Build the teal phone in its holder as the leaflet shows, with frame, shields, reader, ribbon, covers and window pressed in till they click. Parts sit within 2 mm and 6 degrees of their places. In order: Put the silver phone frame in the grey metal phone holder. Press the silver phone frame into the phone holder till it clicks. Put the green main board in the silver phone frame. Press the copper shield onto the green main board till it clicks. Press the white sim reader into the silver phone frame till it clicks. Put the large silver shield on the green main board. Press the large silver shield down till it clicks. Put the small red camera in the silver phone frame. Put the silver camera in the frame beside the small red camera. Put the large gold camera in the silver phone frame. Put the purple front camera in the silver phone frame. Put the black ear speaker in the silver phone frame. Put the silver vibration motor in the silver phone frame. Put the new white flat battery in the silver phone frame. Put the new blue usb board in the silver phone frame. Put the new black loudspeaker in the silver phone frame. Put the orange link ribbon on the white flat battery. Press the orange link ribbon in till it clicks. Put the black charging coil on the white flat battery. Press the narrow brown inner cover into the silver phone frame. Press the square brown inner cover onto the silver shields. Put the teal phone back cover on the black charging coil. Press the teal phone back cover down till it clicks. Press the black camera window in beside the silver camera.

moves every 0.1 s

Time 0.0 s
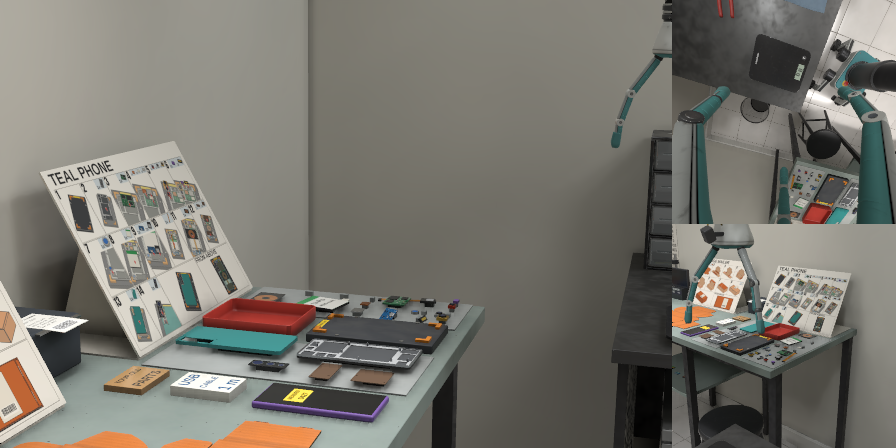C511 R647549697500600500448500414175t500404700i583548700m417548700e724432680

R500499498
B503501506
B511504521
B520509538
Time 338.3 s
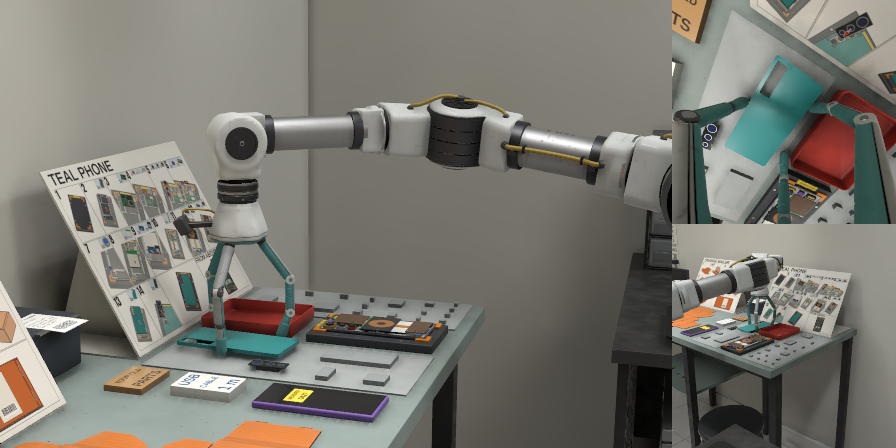C511 R467613628500600500532500595103t500434699i542525700m449530699e552540659

Rt500501500
Ri496497500
Ri496496500
hold
Ri496496500
hold
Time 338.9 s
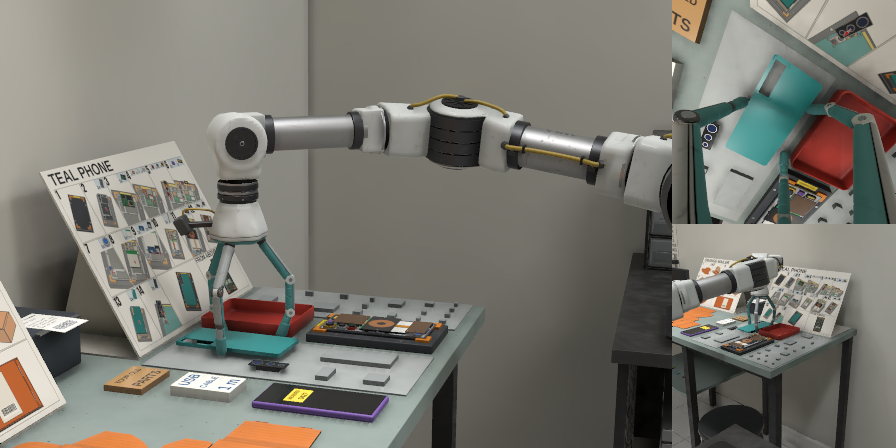C511 R467613628500600500532500595101t500434699i538523700m449530699e552540659

hold
Rt500501500i496496500
hold
hold
Ri496496499
hold
hold
Ri496496500
hold
hold
Ri496496500
hold
hold
Ri495496499
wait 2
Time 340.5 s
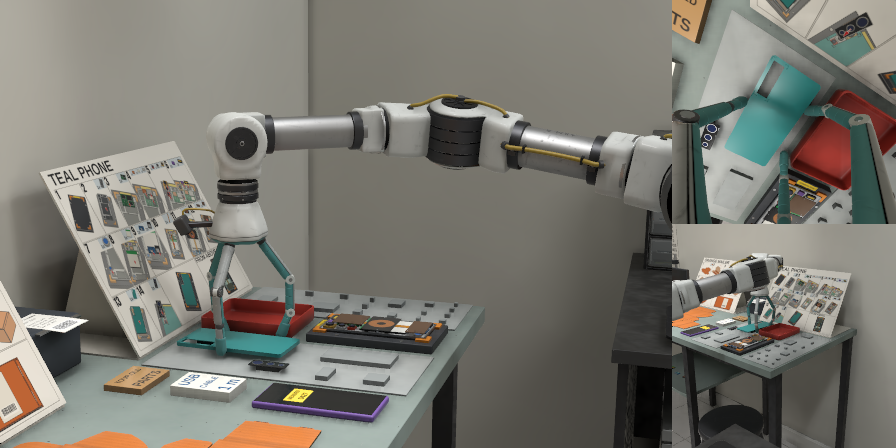C511 R467613628500600500532500595099t500432699i534521700m449530699e552540659

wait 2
Rt500503500i499497499m502499500
Rt500511501i489492498m512493500
Rt500520500i479486494m523487498
Rt500525499i472482492m527484496
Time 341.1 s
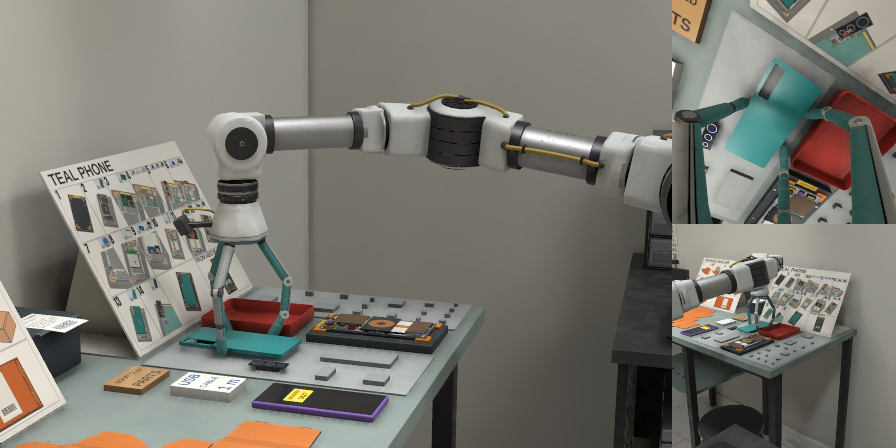C511 R467613628500600500532500595086t500435699i529523699m460523699e552540659

Rt500523499m518489497
Rt500530498i479477493m514489497
Rt500528499i488477496m509488498
Ri490476496m509486498
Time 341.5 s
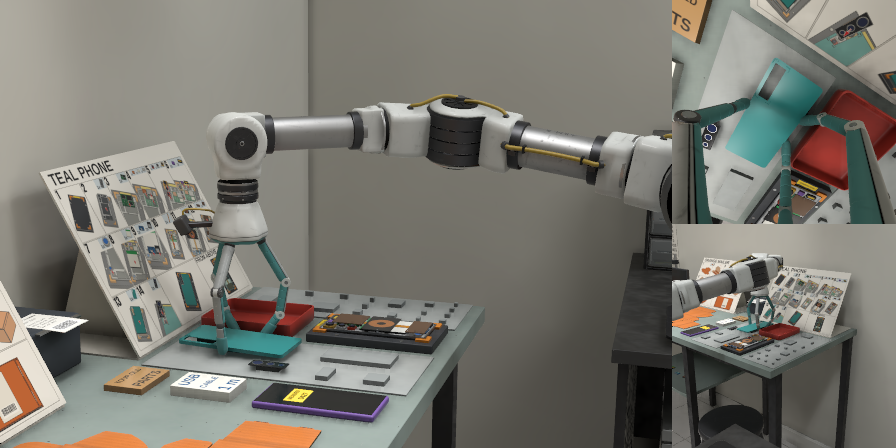C511 R467613628500600500532500595072t500437699i517522698m471521698e552540659

R501498499
R501495499t500528498i490474494m508485497
R502491499
R503485500i491474494m507484497
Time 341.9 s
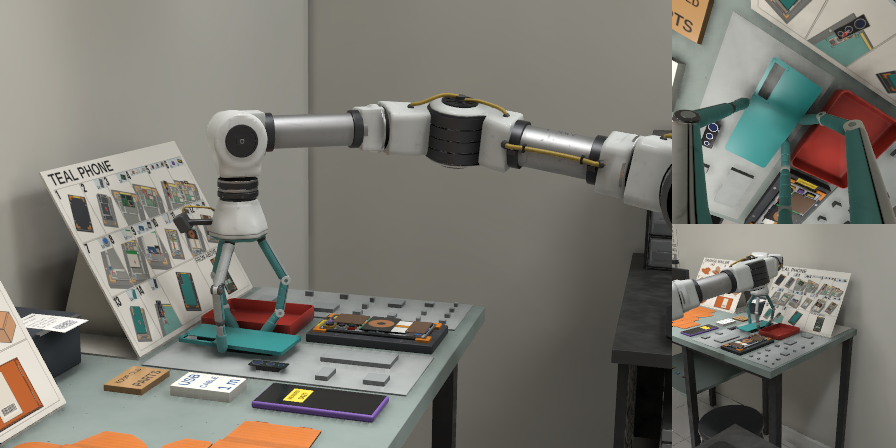C511 R467612628500600500532500595072t500436699i518521698m471520698e552540659

R506482501
R515482504m506484498e508488512
R525486507i492474495m506485498
R539491512
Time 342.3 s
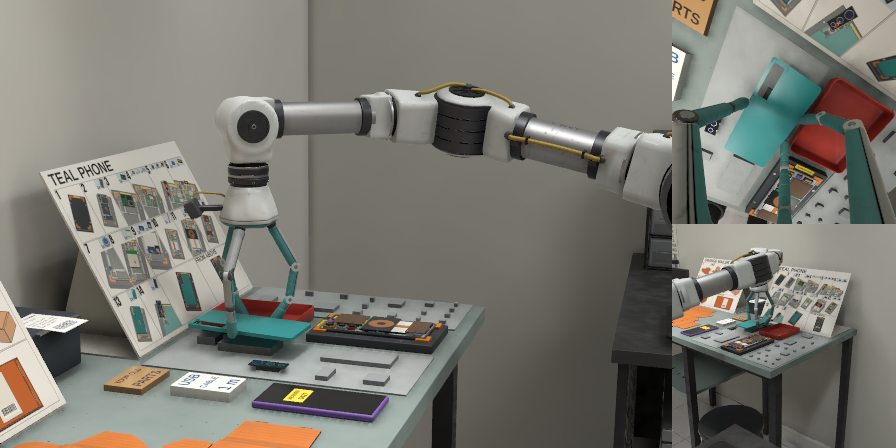C511 R471607629500600500532500595072t500435699i518520698m470519698e554536663

R551495516i493474495m505485497
R561498519
R567498520i494474495
R570499521m504485498
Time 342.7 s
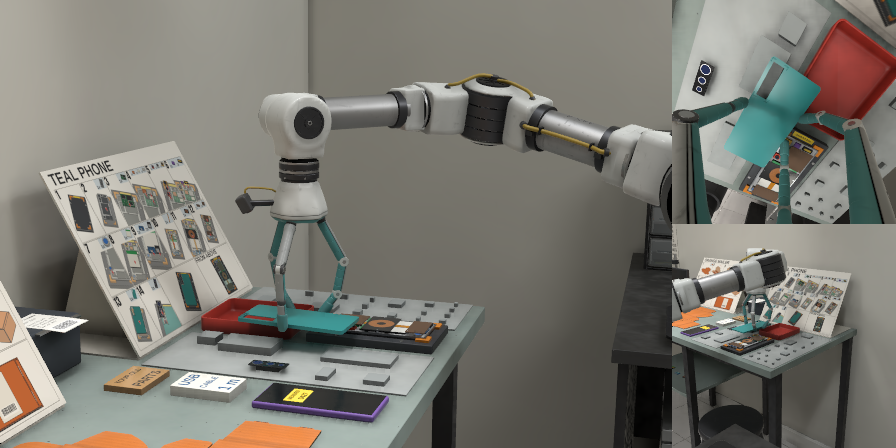C511 R492606635499600500532500595072t500434698i519520698m470518698e567533679

R569499521
R566499520i495474495m502484498
R560499518e542500534
R549500514
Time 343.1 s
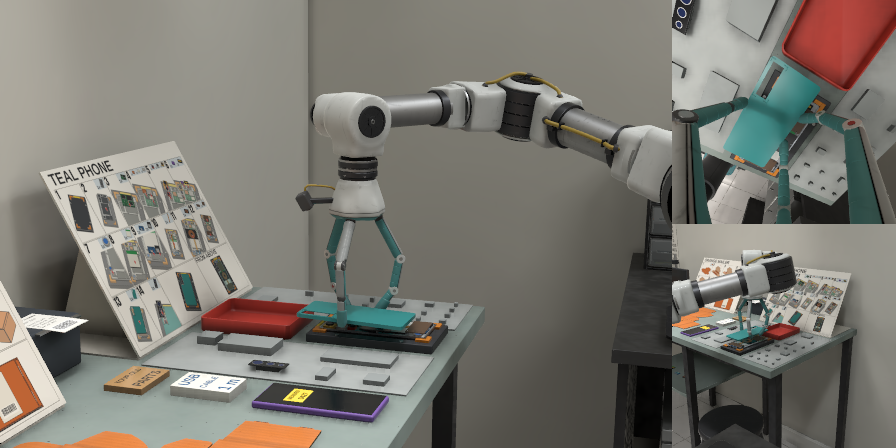C511 R513607641499600500532500595073t500434698i519519698m469518698e583533693

R538501511
R524504506
R513504503
R505504500
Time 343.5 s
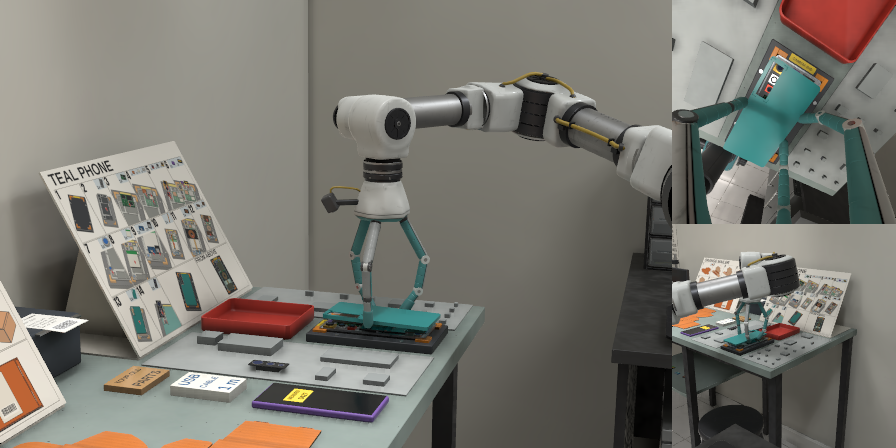C511 R521608643500600500532500595073t500434698i519519698m469517698e591533698

hold
R501501499
hold
hold
hold
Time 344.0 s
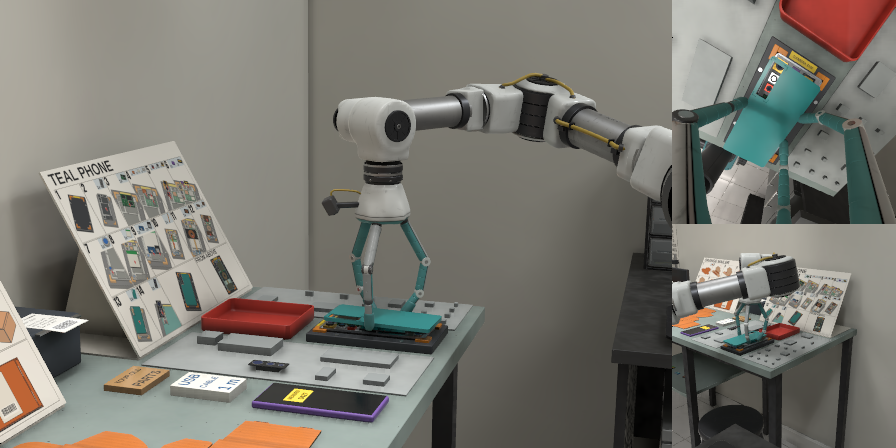C511 R521609643500600500532500595073t500434698i519519698m469517698e591534698

R498500501500498500500
R496500503500497500500
R495501504500497500500t499531499i496475495m504485497
R495502504500497500500
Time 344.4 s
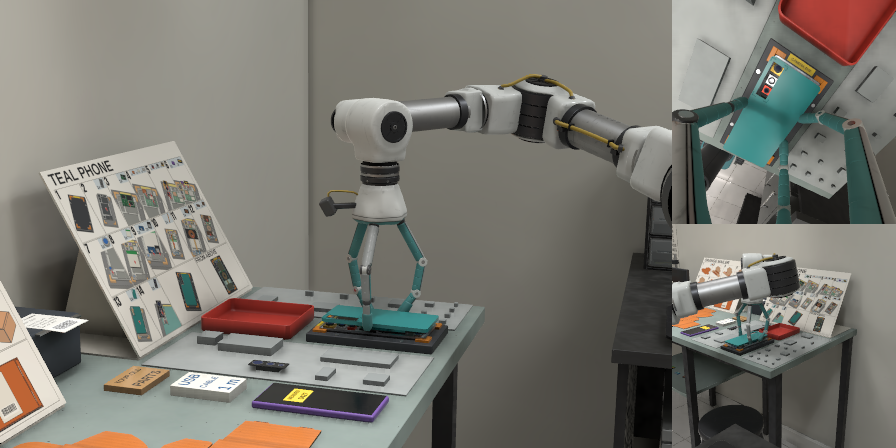C511 R520609644500600500530500595073t500434698i519519698m469518698e590534698

R496504503
R498505501
R500504500500499500500
R501503499
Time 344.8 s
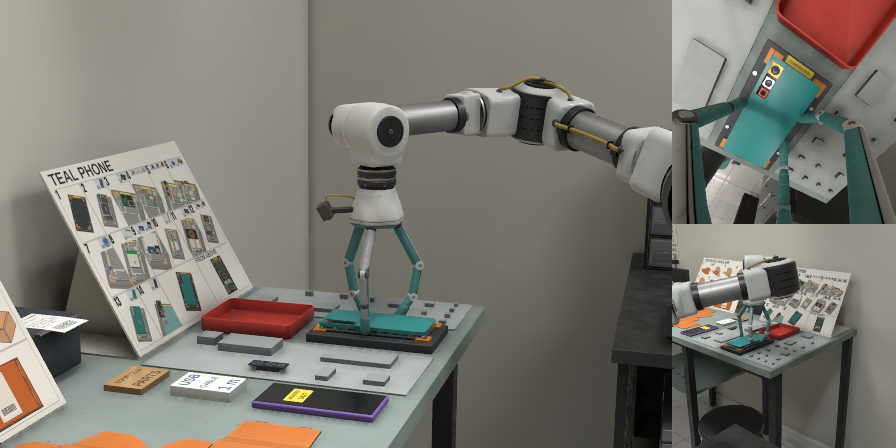C511 R519611645501600500528500596073t500434698i519519698m470517698e590535698

hold
Rt499524500i493487497m504492499
Rt500508500i499494499m501496499
Rt500499500i501500500m499500500
Rt500498500i502500500m499500500
Rt500498500i502500500m498500500
Rt500499500i503500500m497501500
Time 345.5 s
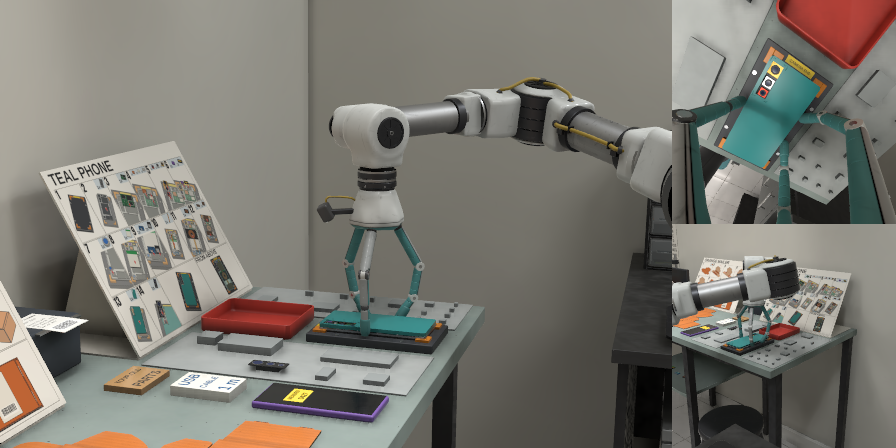C511 R519611645500600499528500596078t500430698i520521698m468519698e590535698

Rt500496500i508502500m492504500
Rt500491501i522506501m483510501
Rt500487501i528510501m477513501
Rt500492501i528511501m481511501
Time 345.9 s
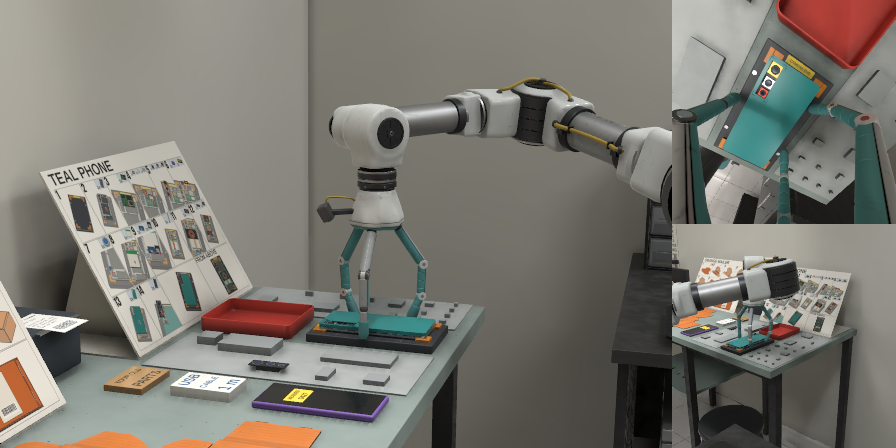C511 R519611645500600500528500596116t500419699i545528699m448530699e590535698

Rt500498500i519509500
Rt500503500i514506500
Rt500504500i508503499
Rt500505500
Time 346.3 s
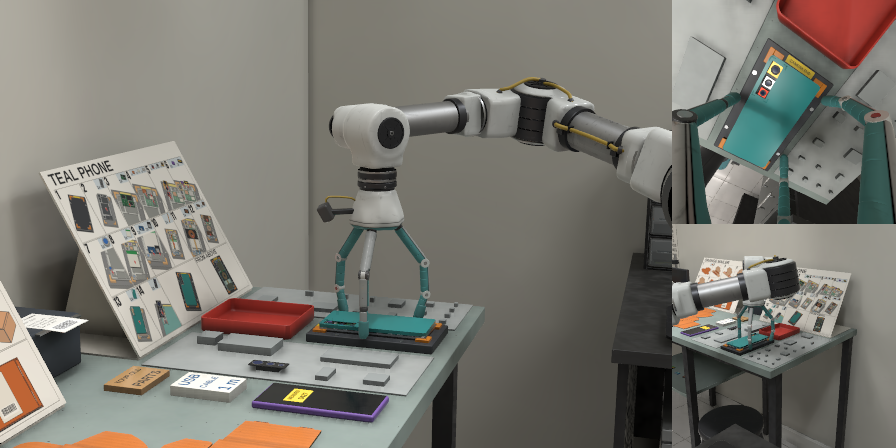C511 R519611645500600500528500596132t500421699i560535699m442534699e590535698

Rt500505500i501500500
Rt500505500i498499500
Rt500504500i497499500
Rt500504500i497499500
Rt500504500
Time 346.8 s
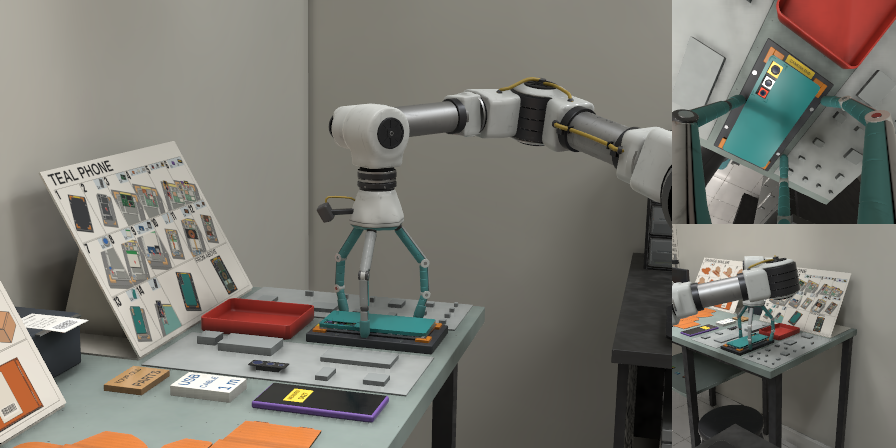C511 R519611645500600500528500596125t500429699i559534699m442534699e590535698

Rt500504500
R500498499
R500495499
R500491499
R501488499t500502501
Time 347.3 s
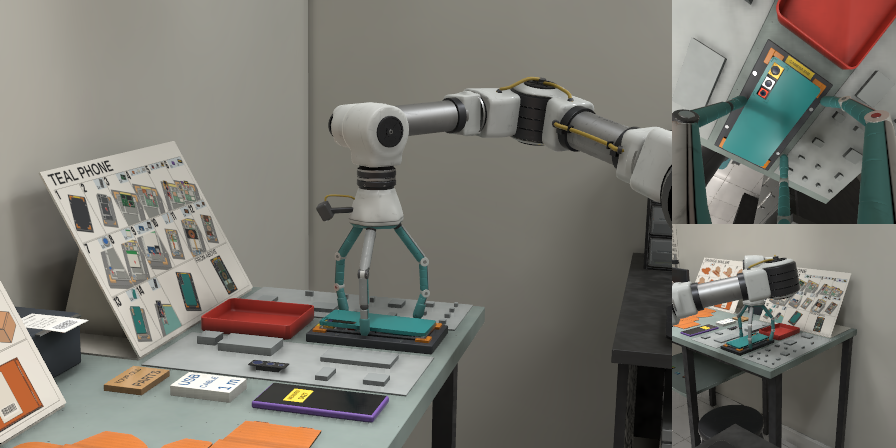C511 R519610645500600499528500596124t500431699i559534699m442534699e590535698

R501486498t500505500i496498500m503498500
R501489498t500501500i492495500m508496500
Ri489493500m511494500
R501497497i489493500m511494500
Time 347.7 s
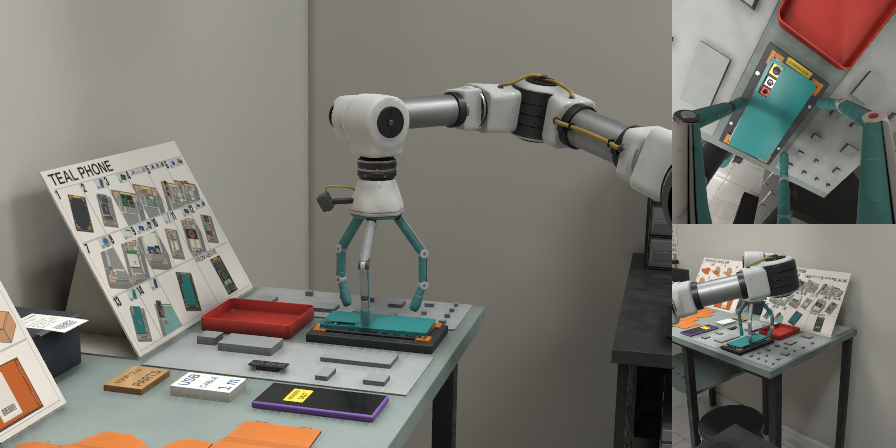C511 R519607645500600500528500596111t500433699i552530699m449530699e590534698

R501498496i489493500m511493500
R501499495i489494500m510494500
R501499495i489494500m510494500
R501499495i490494500m510494500
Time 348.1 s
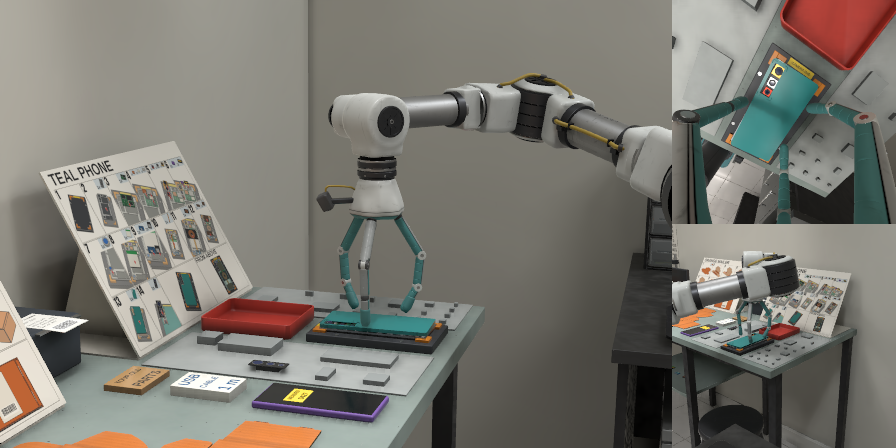C511 R519607644500600500528500596091t500433699i538522699m462522699e590534698

R502499494i490494500m510494500
R502499494t500505501i498499500m502498500
R502499493t500514500i491495498m509495498
R501499494t500505500i497499500m503498500
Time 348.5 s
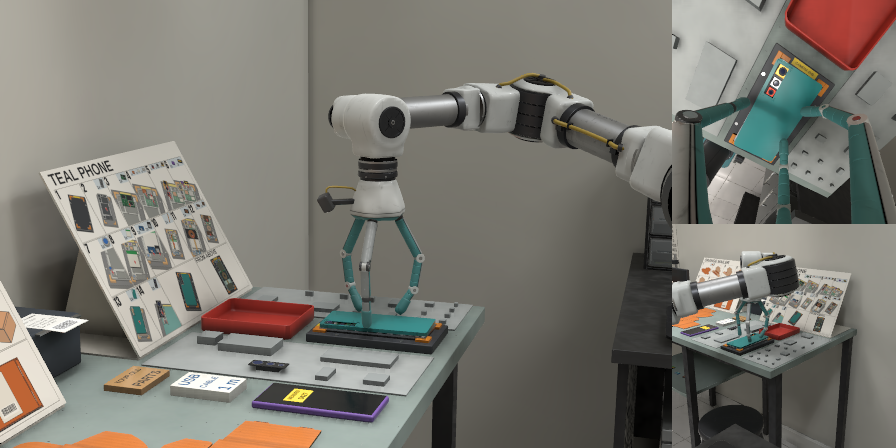C511 R519607643500600500528500596074t500439700i530517699m470517699e589534697

R501499493t500506500
R501499494t500507500
R501499494t500512500i500500501
R501499494t500512500
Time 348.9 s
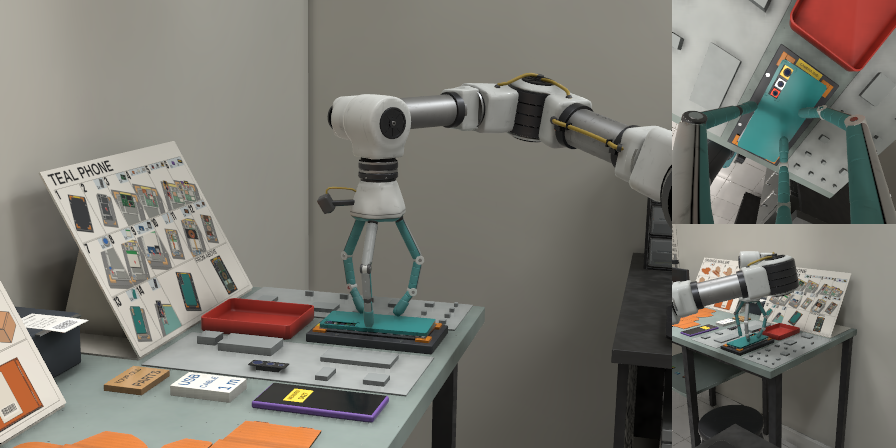C511 R519607641500600500528500596063t500449700i527516699m473516699e588534697

R501499494t500512500
R501499494t500512500
R501499495501500501500t500512500
R501499496t500506499i490494498m510494498
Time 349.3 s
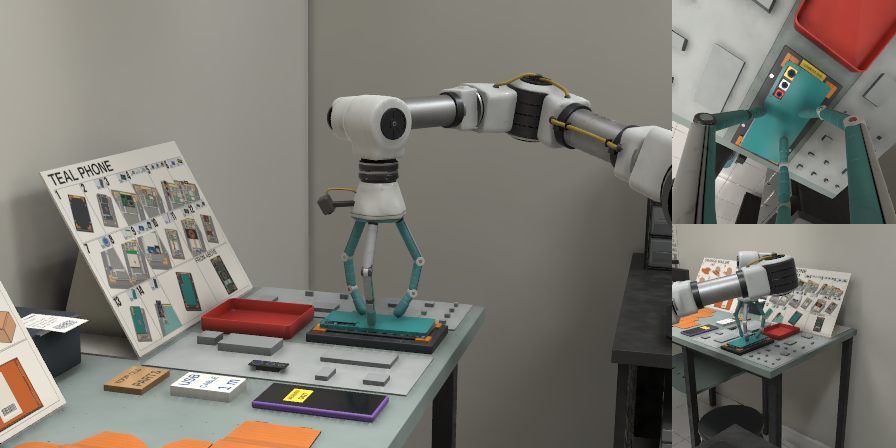C511 R519607639500600500528500596053t500465700i527516700m473516699e587534696

R501499496t500501500i501500500m501500500
R501499497500500500500t500501500i502501500m498501500
hold
R501499498
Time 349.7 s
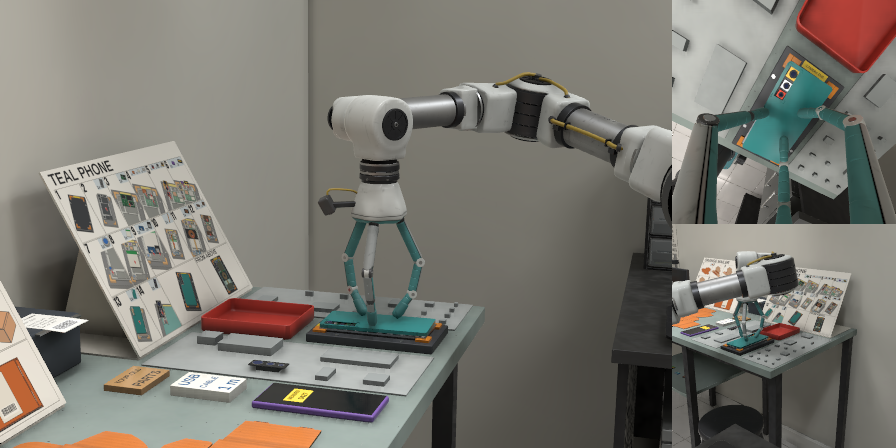C511 R519607639500600500528500596049t500467699i526515699m474515699e587533696

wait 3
R501499499
R501500499
R501501499
R501501499
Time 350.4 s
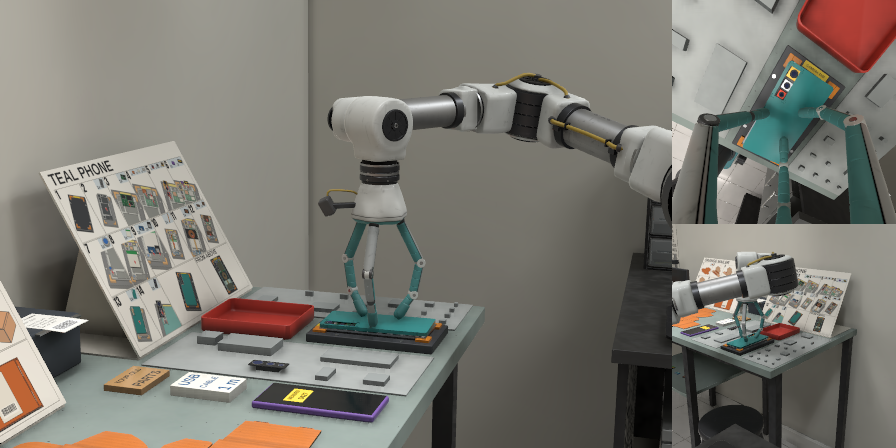C511 R519608639500600500528500596050t500468699i527516699m473515699e587534696

R501501499
R501501499
R501501499
R501501499500502500500
R501501499500503500500
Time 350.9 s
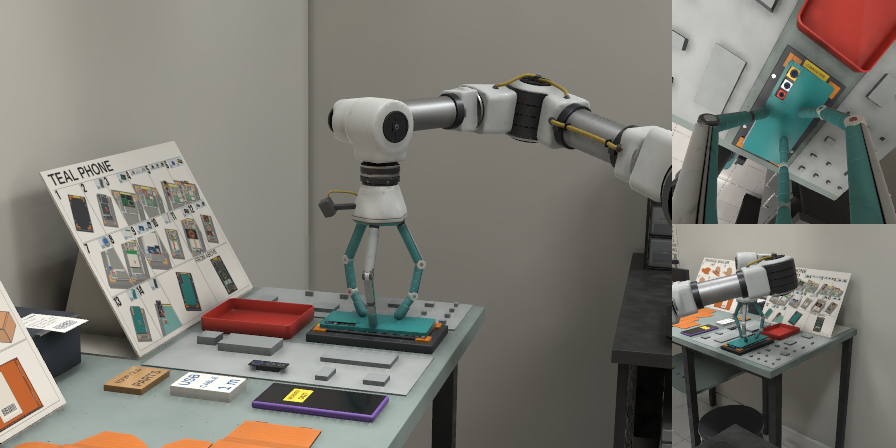C511 R519608639500600500528500596050t500468699i527516699m473516699e587534696

R501501499500505500500
R501501499500505500500m500500501e500497499
Re501498500
hold
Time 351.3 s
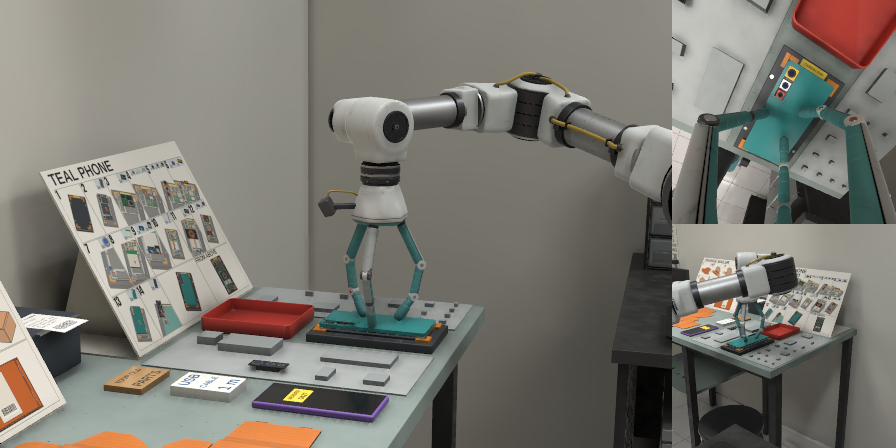C511 R519608639500600500533500595050t500468699i527515699m473516699e587533696

Ri500501501
hold
Rm499500501
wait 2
R501501498
hold
R501503499
R501505499
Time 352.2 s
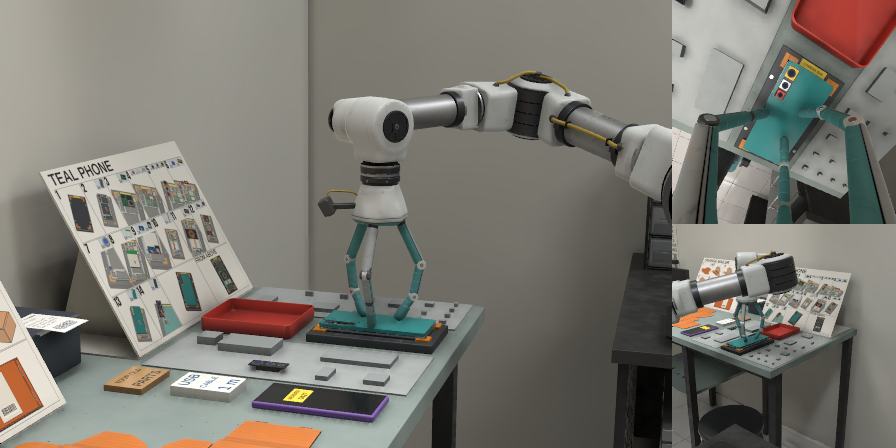C511 R519608639500600500533500594050t500468699i527516700m473516700e587533696

R501508499
R501510499m498500500
R500511499
R500512499
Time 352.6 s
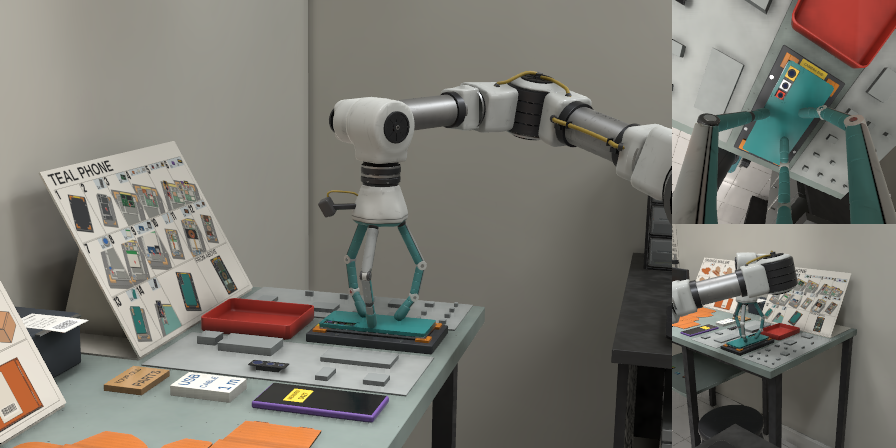C511 R519609638499600500533500594050t500469699i527516699m473516699e587533696

hold
hold
R501507499t500502500i497497500m502497501
R501503500t500505499i494496499m505496500
R501500499t500503500i496497500m504497500
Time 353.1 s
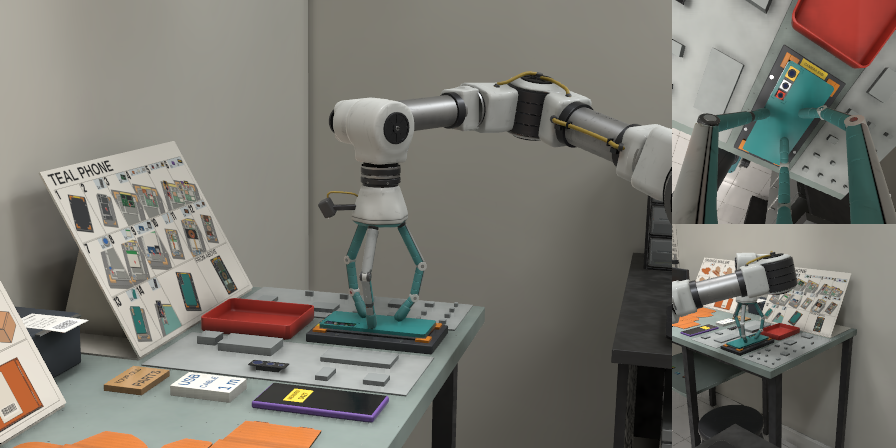C511 R519609638500600500533500594050t500469699i527516699m473516699e587533696

R501498499t500500501i499499500m501499500
R501496498t500495501i504502501m498501501
R500494498t500494501i505503501
R498493496
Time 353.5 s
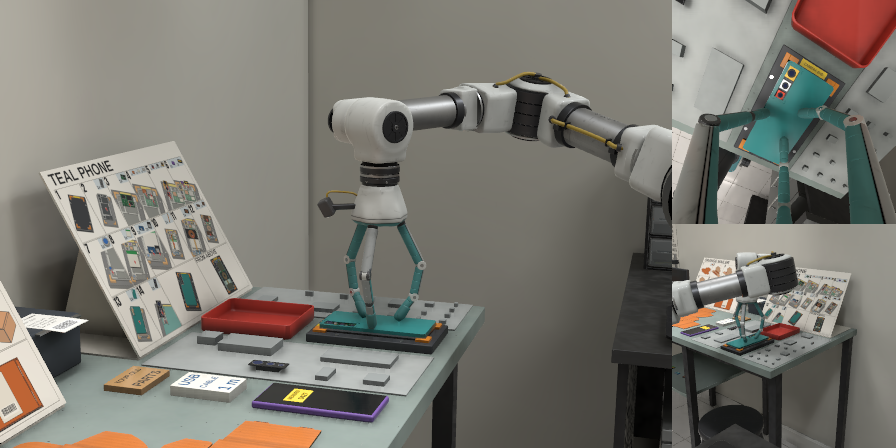C511 R519608638500600500533500594051t500468700i527516699m472516699e587533696

R495492492t500503500i498498500m502499500
R487494484t500510500i492495500m508496500
R479496475t500503499i498498499m503499499
R470498466t500509497i489494497m511493497
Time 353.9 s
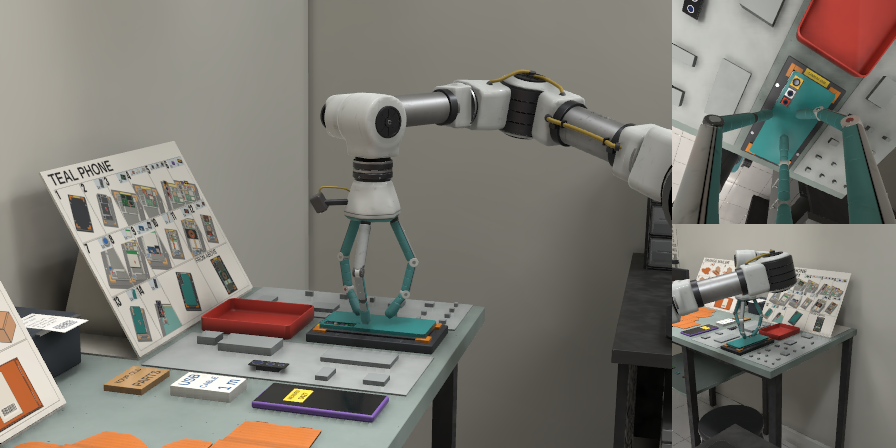C511 R515606635500600500533500594040t500474700i523513699m477514699e583532693

R463498458t500504500i497499500m502498500
R458498453t500503501m502498501e457497457
R456498450500499501500t500501502i500500502m500500502
R455498449t500505499i493496499m507496499
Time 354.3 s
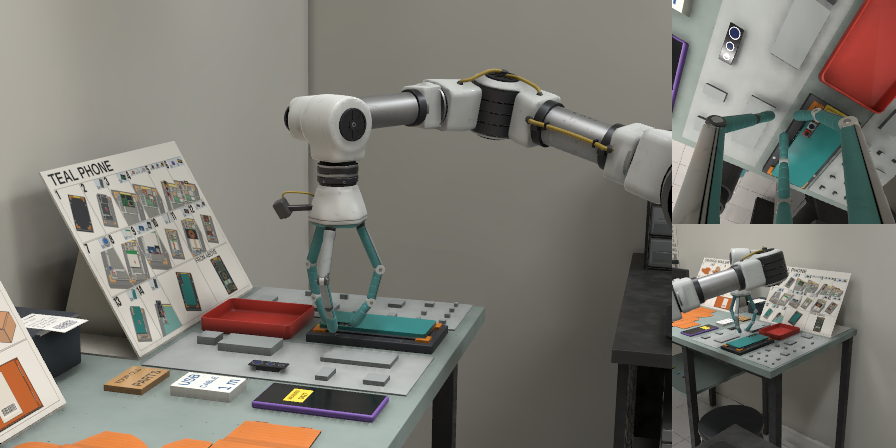C511 R502606622501600500533500594033t500477700i520512699m480511699e568531680

R455498449500499501500t500514496i483490494m517490494
R458498452t500500501i500500501m500500501
R463499457t500495501i506503502m495503502
R470500465t500492502
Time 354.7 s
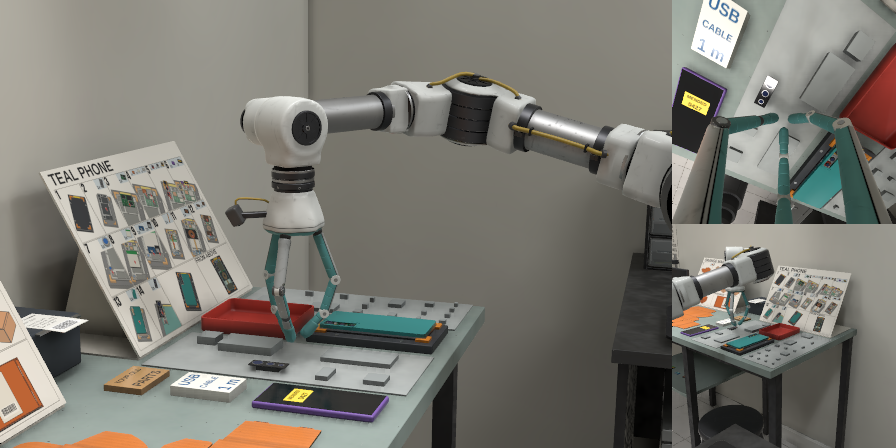C511 R487606607501600500532500595022t500481699i515509699m485508699e556532663

R477500473t500498500
R486502483500499501500m499501500
R493503491
hold
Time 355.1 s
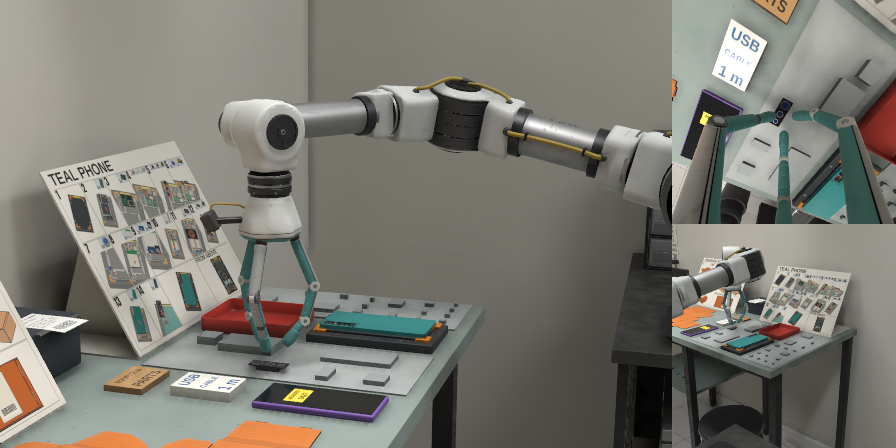C511 R481606601500600500532500595029t500479699i518510699m482510699e551533655

R500502499
hold
R501500499
hold
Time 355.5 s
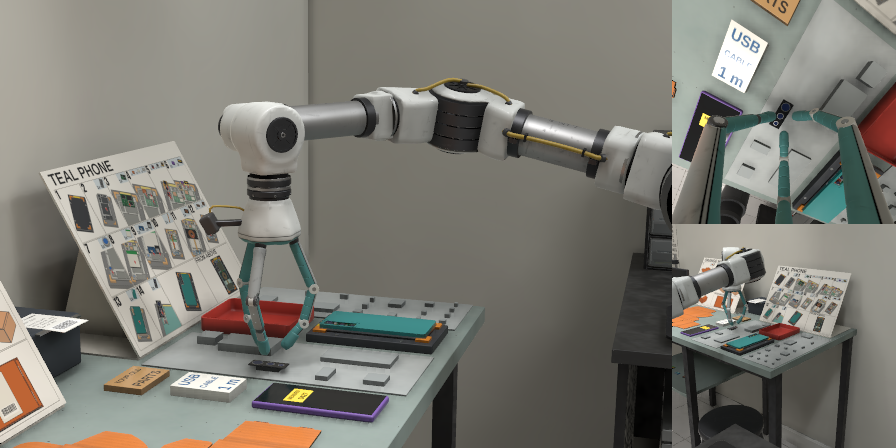C511 R480607600500600500531500595029t500479699i518510699m482510699e551534655

hold
R501500499500501500500
R501501499
R501504498
R500507498
R500509498
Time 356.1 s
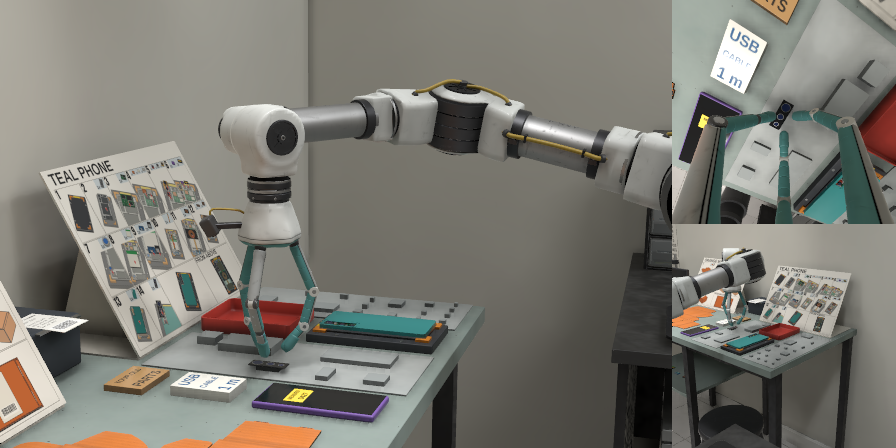C511 R480608600500600500532500595029t500479699i518510699m482510699e551534655

R501510499
R501509499
R501507499
hold
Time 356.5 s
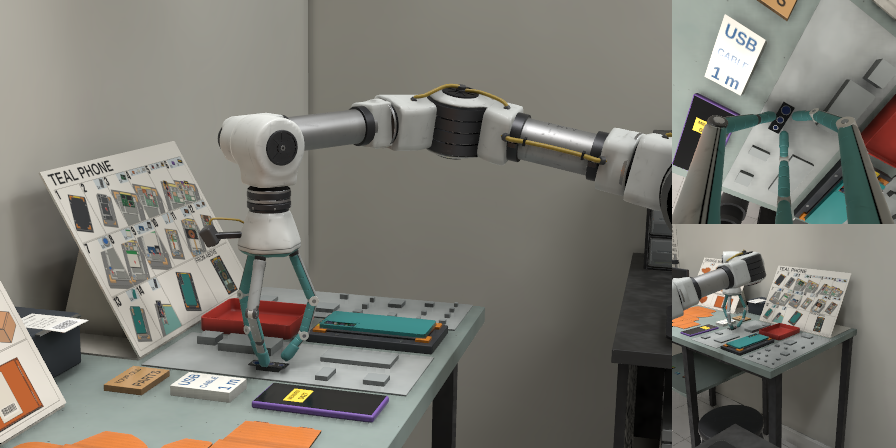C511 R480612600500600500532500595029t500479699i518510699m482510699e550536656

hold
R501500499
Rt500505500i496498500m504498500
hold
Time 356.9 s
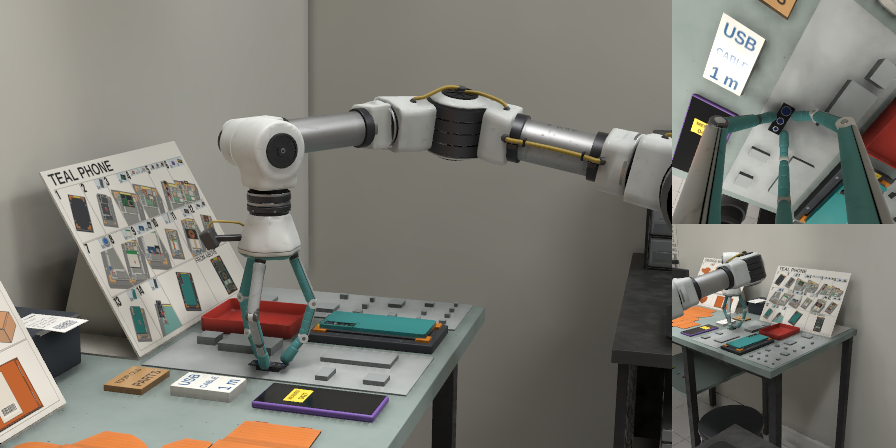C511 R480612600500600500532500595025t500482699i516510700m484510699e550536656

Rt500505500i496498500m504498500
Rt500499500i496497500m504497500
Rt500499500i496497500m504497500
Rt500501500i499499500m501499500
